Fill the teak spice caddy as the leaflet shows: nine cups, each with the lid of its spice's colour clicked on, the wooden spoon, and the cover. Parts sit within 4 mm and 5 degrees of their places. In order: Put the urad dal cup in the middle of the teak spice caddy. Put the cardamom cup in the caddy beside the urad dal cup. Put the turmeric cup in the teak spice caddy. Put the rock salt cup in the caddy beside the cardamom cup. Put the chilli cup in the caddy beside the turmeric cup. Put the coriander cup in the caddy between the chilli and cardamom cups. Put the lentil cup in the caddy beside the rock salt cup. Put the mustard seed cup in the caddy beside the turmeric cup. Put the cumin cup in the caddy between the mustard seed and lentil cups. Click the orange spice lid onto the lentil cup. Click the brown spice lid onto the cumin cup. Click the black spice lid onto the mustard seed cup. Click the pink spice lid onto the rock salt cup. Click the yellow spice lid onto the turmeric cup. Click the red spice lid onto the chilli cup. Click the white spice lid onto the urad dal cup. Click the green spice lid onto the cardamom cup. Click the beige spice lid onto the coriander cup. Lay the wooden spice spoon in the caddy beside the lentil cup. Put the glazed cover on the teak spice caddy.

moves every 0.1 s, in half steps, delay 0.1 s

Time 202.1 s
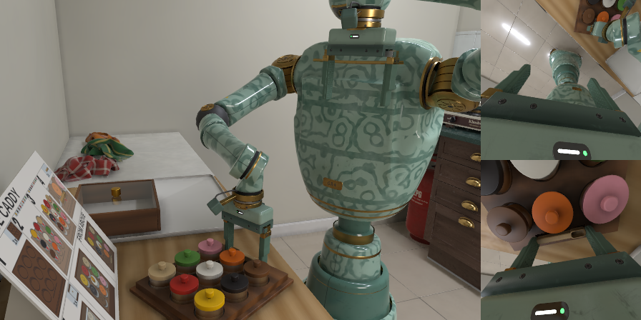C516 R505614441500600500425500566089e483548509 L555524430500600500430500571110e618483396

R501506502
R500504500
hold
hold
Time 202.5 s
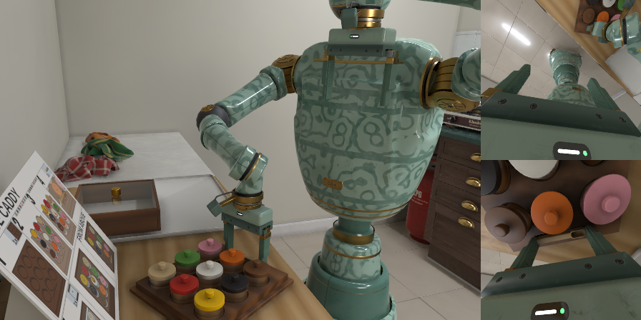C516 R505615442500600500425500566089e483548509 L555524430500600500430500571110e618483396

R500500500500500500500
hold
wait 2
R500500500500500500510
R500500500500500500507
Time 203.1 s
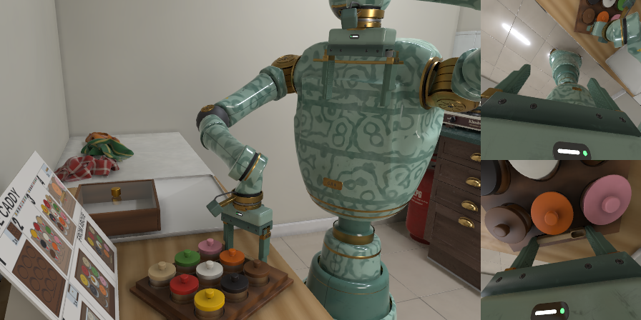C516 R505615441500600500425501566094e483548509 L555524430500600500430500571110e618483396

hold
hold
R501492502
R501476502501500502500
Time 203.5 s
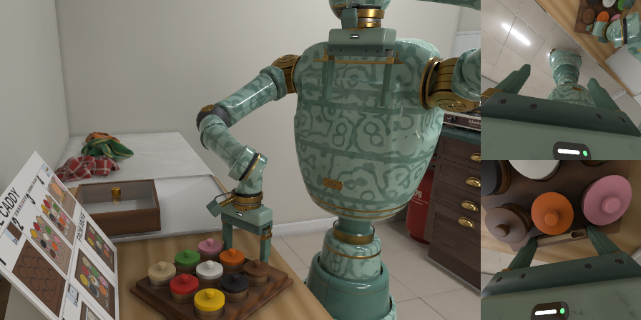C516 R505615441501600500425501566096e483548509 L555524430500600500430500571110e618483396

R501456502
R498432501498504501500
R487422509498510501500
R460426528497520504500
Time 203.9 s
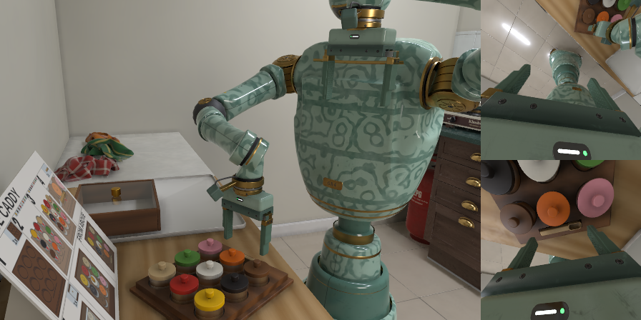C516 R504602442499600499427500569096e479541510 L555524430500600500430500571110e618483396

R436444546496528505460
R419466557496530505460
R411486563497530504460
R410496564498530505483
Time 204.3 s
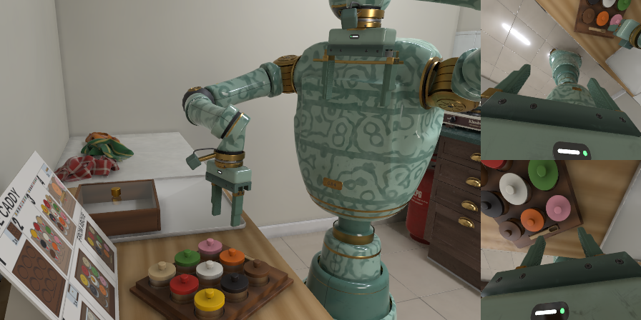C516 R491594451496600496440500580056e472537519 L555524430500600500430500571110e618483396

R411500566498530505500
R411500566498530505500
R408500565497530506500
R408500565498530508500
